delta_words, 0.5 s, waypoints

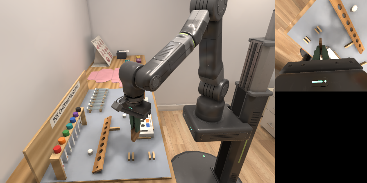R -20 418 507, 0 100 1, -84 0 54, 7. Base. Camera 539, -1 46 89, 100 3 0

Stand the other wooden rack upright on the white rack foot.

R right 18 up 5 away 46 cw 33 close 7 B500500500
